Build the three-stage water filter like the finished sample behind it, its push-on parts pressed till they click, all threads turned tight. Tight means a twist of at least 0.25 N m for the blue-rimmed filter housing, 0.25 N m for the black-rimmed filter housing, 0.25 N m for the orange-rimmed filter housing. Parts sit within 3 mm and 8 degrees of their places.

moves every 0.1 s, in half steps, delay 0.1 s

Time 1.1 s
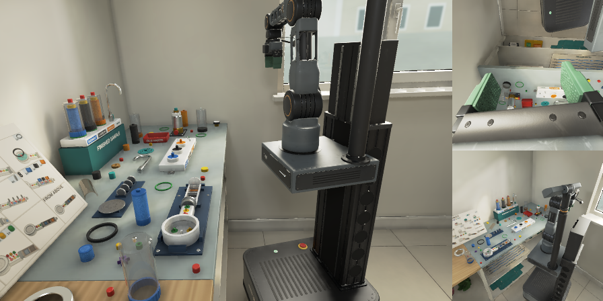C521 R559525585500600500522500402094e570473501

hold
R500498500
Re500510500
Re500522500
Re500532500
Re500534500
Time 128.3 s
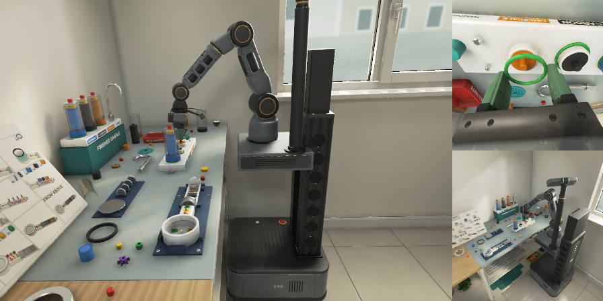C521 R448591534486599497522500403057e519488550

hold
R495500504
R493502507
R494508506
R499512502
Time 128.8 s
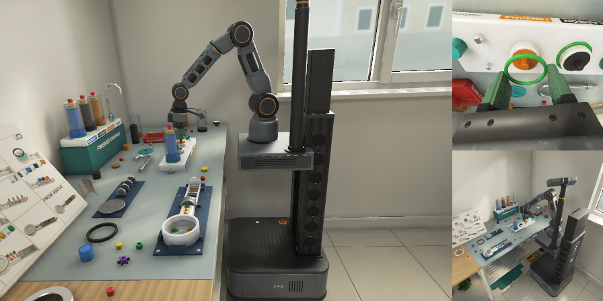C521 R448591535486599497523500403057e518488550

R500522500
R500530500
R500530500
R500522500
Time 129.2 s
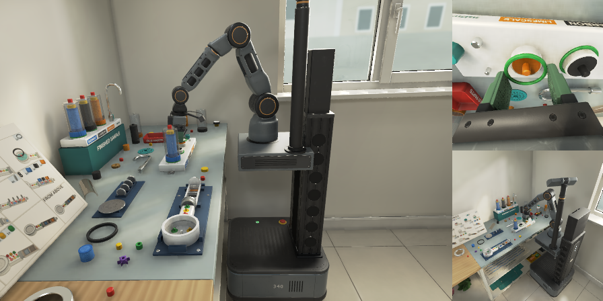C521 R447595535486599497523500403057e515489550

R500516500
R500516500
R500516500
R500514500
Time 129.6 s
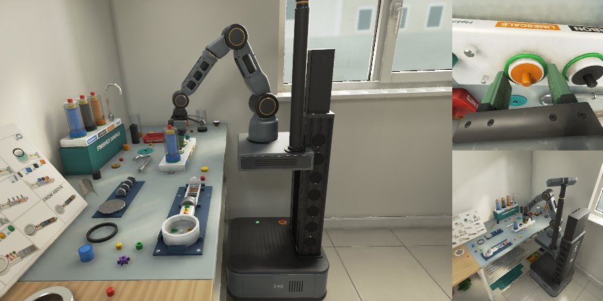C521 R447600535487599497523500403057e513490549

R500510500
hold
hold
R500500500
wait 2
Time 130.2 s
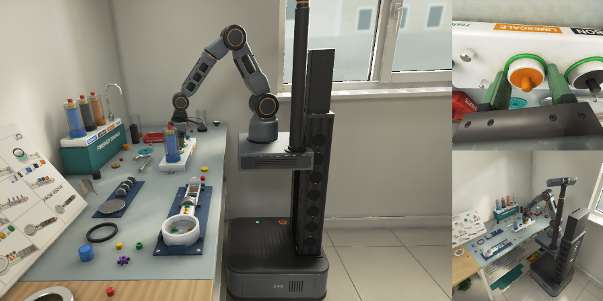C521 R447601535486599497523500403057e512491549

hold
R500500500500500500515
hold
hold
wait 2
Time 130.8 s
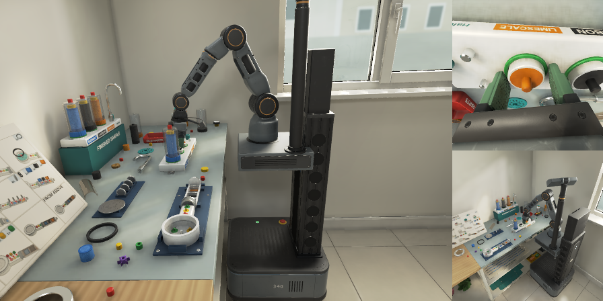C521 R447601535486599497523500403066e512491549

hold
R501492503500502500486
R504470512500504500500
R510448532500506500500
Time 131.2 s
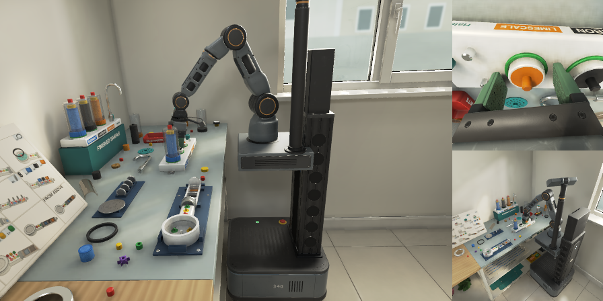C521 R448600535486599497522500402072e512490549

R521434565501510498500
R531438595502512497500
R537450615502512497500
R539462623505512496500
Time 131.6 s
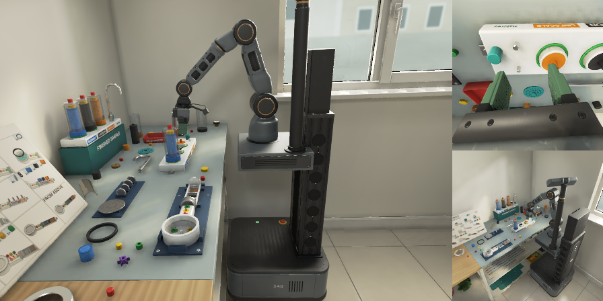C521 R452588550487599499515500401058e523486554

R541468627506512494500
R541468627504510493500
R541468627503510492500
R541468627503510492500
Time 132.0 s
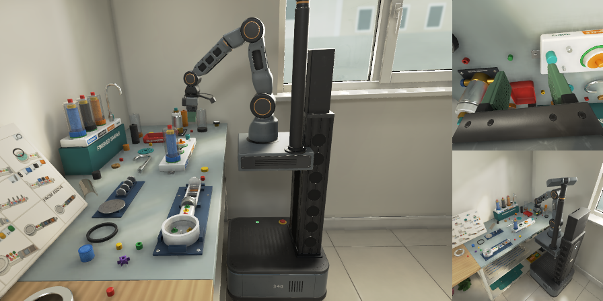C521 R461581576491600501507502400058e533484558

R542470625501508494500
R543472628501508494500
R542478630501508494500
R542486630500508493500
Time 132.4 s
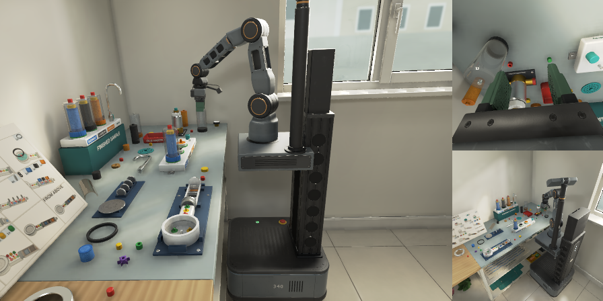C521 R469574602495600502501502400058e535484561

R542498630500506493500
R541516627499506494500
R540542621500508496500
R534564604499508497500
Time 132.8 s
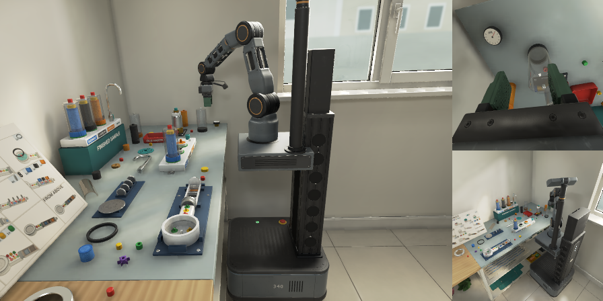C521 R478575627499600500496500400058e530486570

R525580577499508497500
R517582553501508498500
R509568534503506499500
R505546522
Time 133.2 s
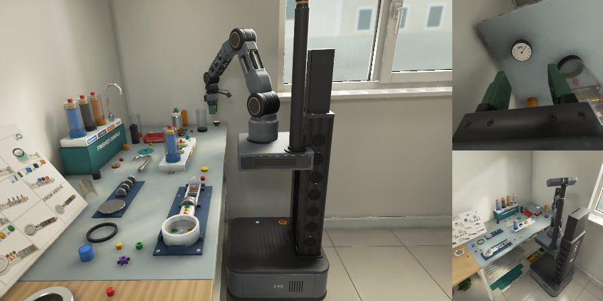C521 R483590642500600499490499400058e524491584

R503522511
hold
hold
R499516497500502500500
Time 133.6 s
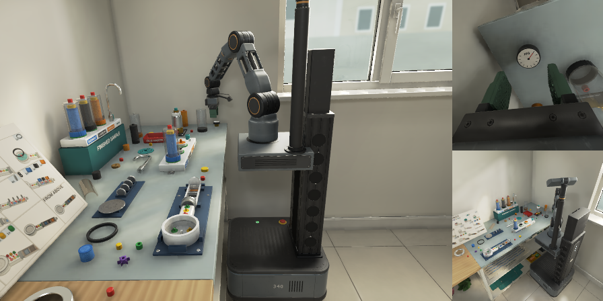C521 R483595644500600500489500401058e522494588

R499534494
R499546494
R499548497
R501540498
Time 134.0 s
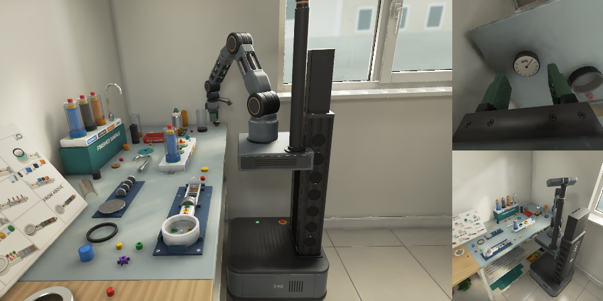C521 R483601643500600500489500401058e520495590

R501530498
R500516500
hold
hold
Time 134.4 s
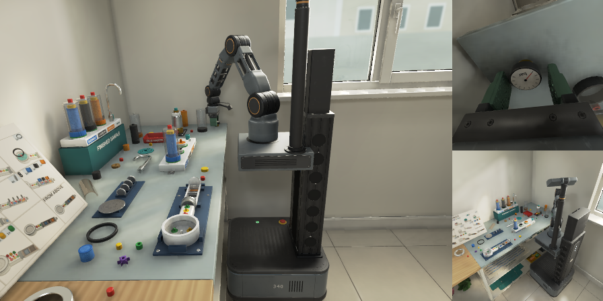C521 R483607643500600500489500401058e518498593

R500498500500500500460
R500500500500500500460
R500500500500500500460
hold
R500500500500500500460
R500500500500500500460
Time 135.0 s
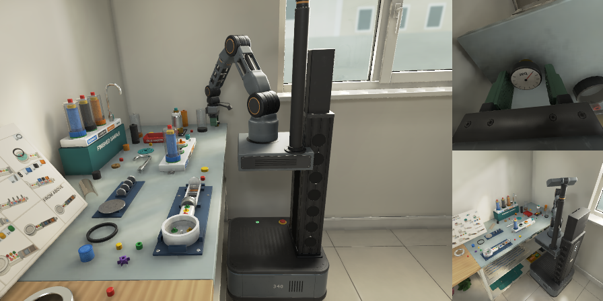C521 R483607643500600500489500401046e518498593

R500500500500500500461
hold
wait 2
R499474494500498500500
R495446490
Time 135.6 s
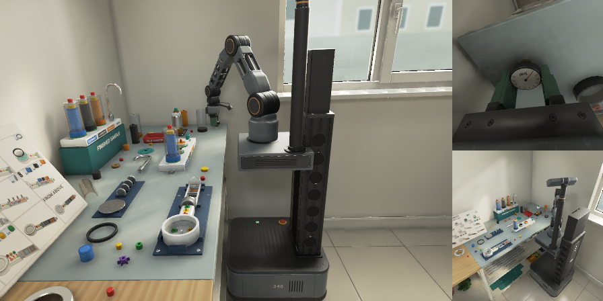C521 R483607643500600500489500401038e518498593

R490416478500496500500
R486404470500496500500
R482396461
R479400454
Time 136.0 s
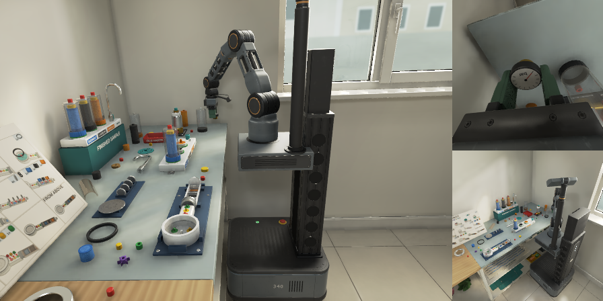C521 R481592639500600500491500400038e523492585

R473416441
R464434426
R459458411497502501500
R455478401497504501500
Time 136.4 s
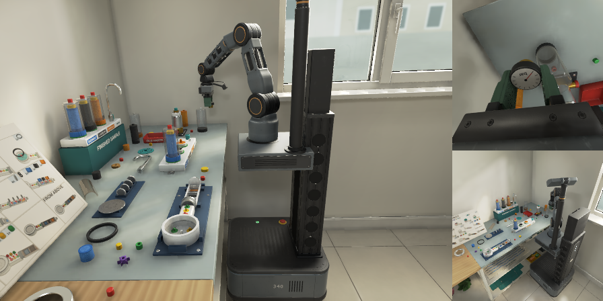C521 R476574627500600501491501400038e529486572

R454498400500506500500
R452512399500508500500
R452522399497508501500
R454528400497508501500
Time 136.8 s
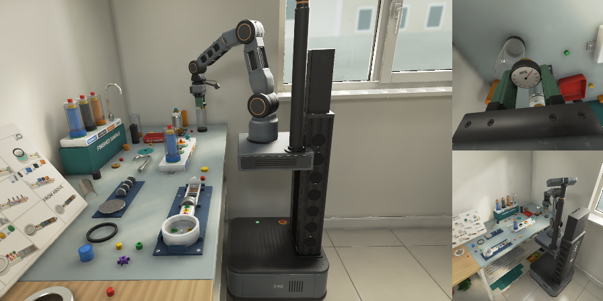C521 R466572607500600501487501401038e530485565

R454530400499508502500
R454532400500508500500
R454532400
R453532402497504501500
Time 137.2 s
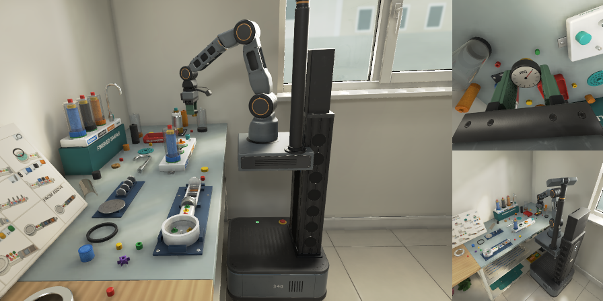C521 R457578586500600501482501402038e526485562

R453532402497504501500
R454532403
R457538410
R463544420499496502500
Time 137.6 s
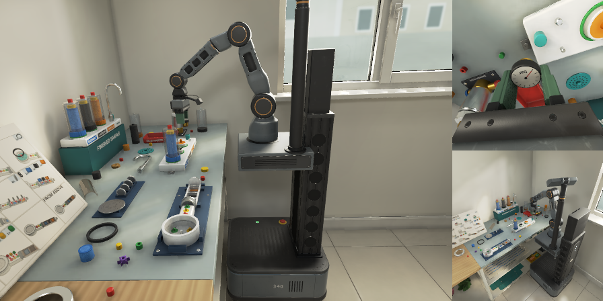C521 R447584566500600500479500402038e518488559

R472542440499494502500
R480534460500492500500
R488520481
hold
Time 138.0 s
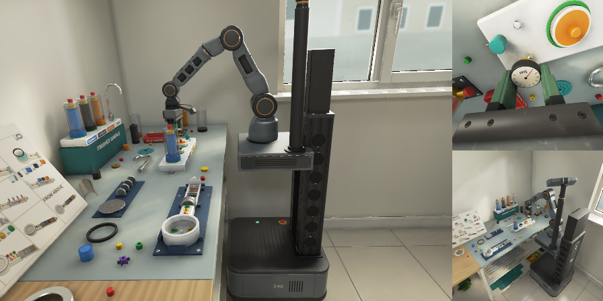C521 R442592553500600500483500401038e510491555

hold
hold
hold
R503504499
